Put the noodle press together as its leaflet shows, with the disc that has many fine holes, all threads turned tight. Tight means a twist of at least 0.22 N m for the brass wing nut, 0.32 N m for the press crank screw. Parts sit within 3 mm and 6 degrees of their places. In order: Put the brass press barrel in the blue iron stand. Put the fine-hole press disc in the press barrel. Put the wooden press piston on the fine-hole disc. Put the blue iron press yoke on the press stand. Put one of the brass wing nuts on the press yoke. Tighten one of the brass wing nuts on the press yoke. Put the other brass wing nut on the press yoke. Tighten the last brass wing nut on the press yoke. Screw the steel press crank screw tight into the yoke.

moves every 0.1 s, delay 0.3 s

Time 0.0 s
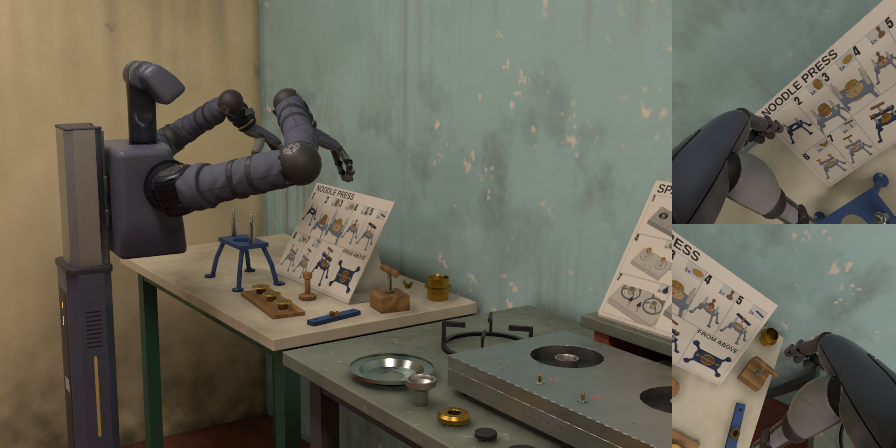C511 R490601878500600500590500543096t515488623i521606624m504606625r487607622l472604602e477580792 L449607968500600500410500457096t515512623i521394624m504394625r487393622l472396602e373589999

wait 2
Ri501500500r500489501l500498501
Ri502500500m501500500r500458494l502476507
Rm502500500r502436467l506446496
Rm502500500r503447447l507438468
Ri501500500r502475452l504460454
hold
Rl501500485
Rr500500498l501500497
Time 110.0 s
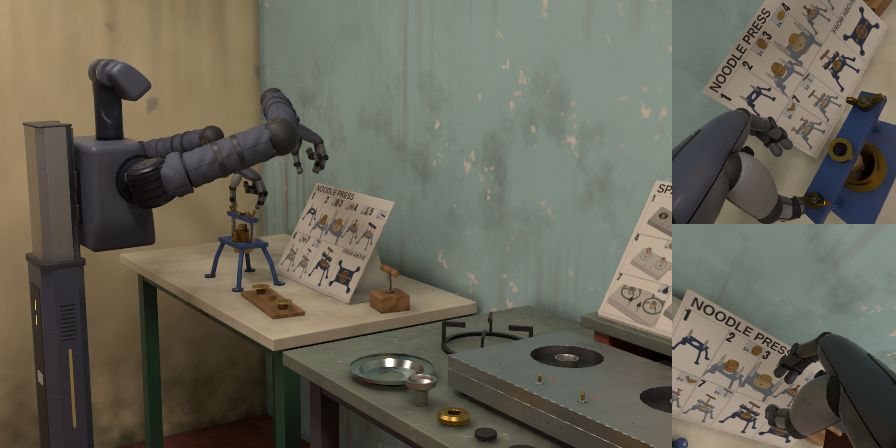C511 R478605951500600500593500537031t515523625i524570625m506570626r490540566l479539559e464573862 L433635979499600500400499501053t511492624i524424626m507425625r490460566l479461560e346603999

Lt513460491
R505502497 L509499495t514460491
R509504493 L504499498
R515507486 L498499501
R522510476 L493499502
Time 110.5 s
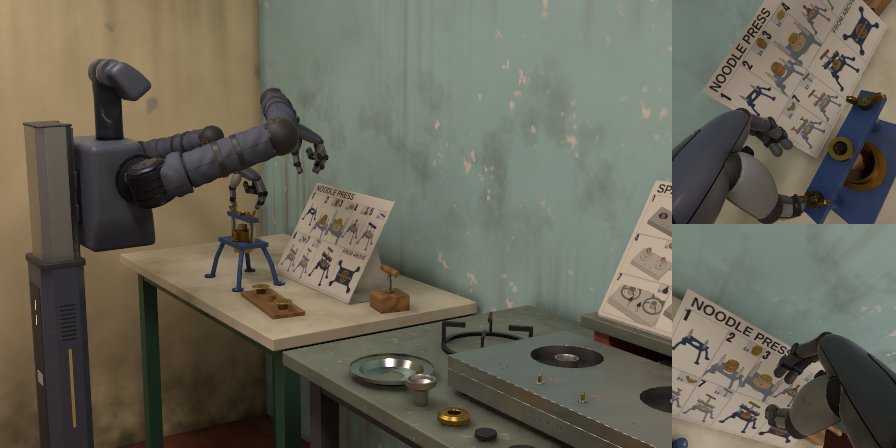C511 R478605951500600500593500537031t515523625i524570625m506570626r490540566l479539559e464573862 L432635979499600500400499501051t512491624i524424626m507425625r490460566l479461560e346603999

R528513467500501500500 L492497502500500499500
R532515462 L497491500t507474492
R533516460e503512462 L502483499t505480493
R533516460500501500500e501511463 L503475499t504485495
R533515460e499512465 L501472503500502500500t502490497
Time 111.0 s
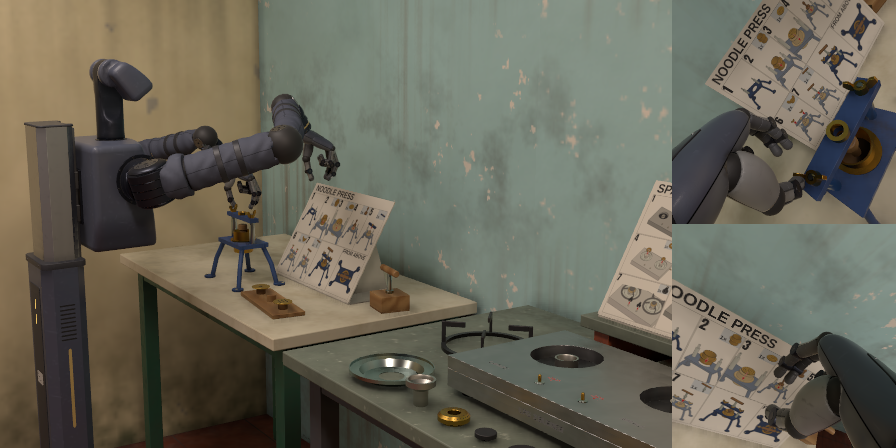C511 R490610938500600500593500536031t515523625i524570625m506570626r490540566l479539559e467578849 L427634981499600500400499501031t520471623i524424626m507425625r490460566l479461560e339603999

R533514460500501500500e497512466 L494474516500507500500t494516505
R532513461500501500500e496513468 L487476530499511500500t492523506
R530515463e495513470 L482486540499514500500t493522505
R530518462e494512472 L481498543500517500500
R531521461500501500500e493513473 L482510543500518500500
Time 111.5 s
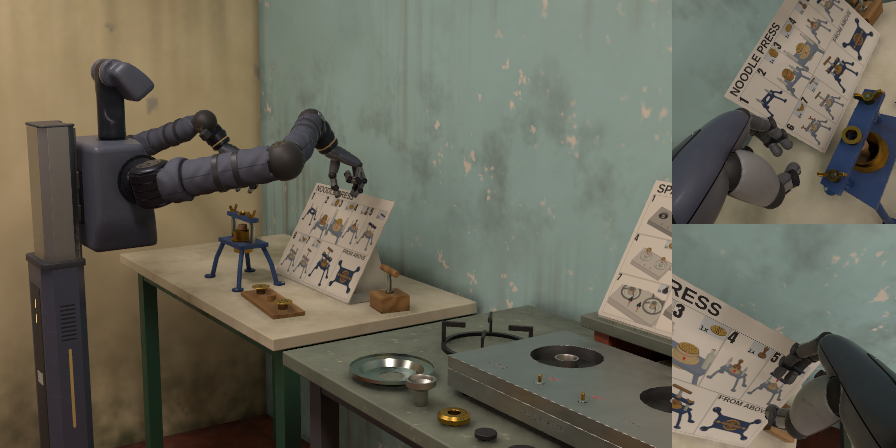C511 R508618916500600500594500535031t515523625i524570625m506570626r490540566l479539559e466585830 L425621987499600500401500511030t519469622i524424626m507425625r490460566l479461560e335599999

R531523462e493511477 L483518541500517500500t499502500
R529525462 L484523540500517500500
R527526464 L483526539500518500500
R524528469 L484526535500517500500
R519529476 L486524530501514500500
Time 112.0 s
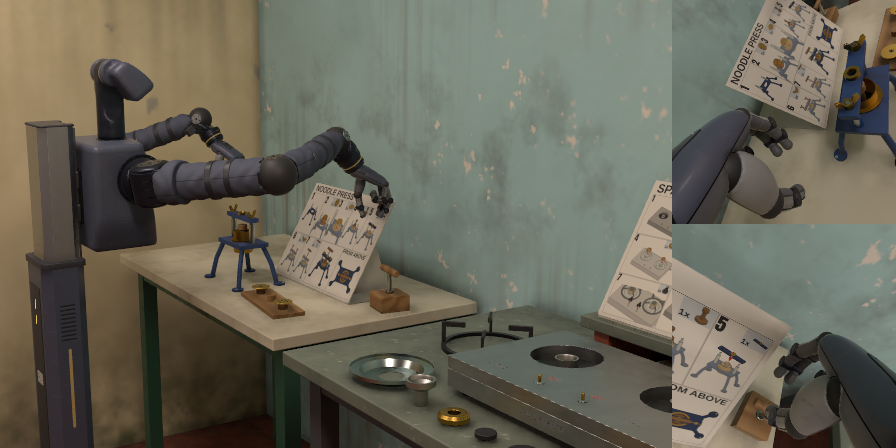C511 R522628898500600500594500534031t515523625i524570625m506570626r490540566l479539559e463590819 L416625999500600499407500538042t516481624i524424626m507425625r490460566l479461560e322601999

R511525486 L490518522501510500500
R504518495 L494511514500507500500e499498500
R500509499 L497505507e500498500
hold
hold
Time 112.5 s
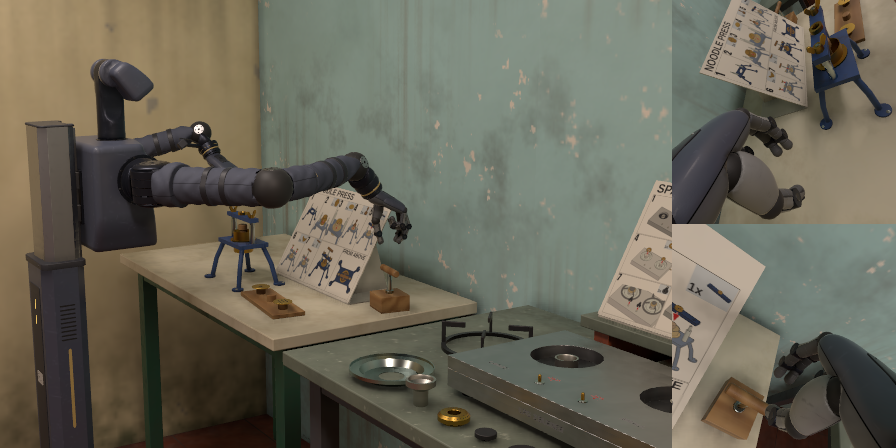C511 R532642885500600500594500534031t515523625i524570625m506570626r490540566l479539559e461596812 L409637999500600499420500560042t515482624i524424626m507425625r490460566l479461560e317606999

hold
R500507500
R500516500
R500525500
R500530500
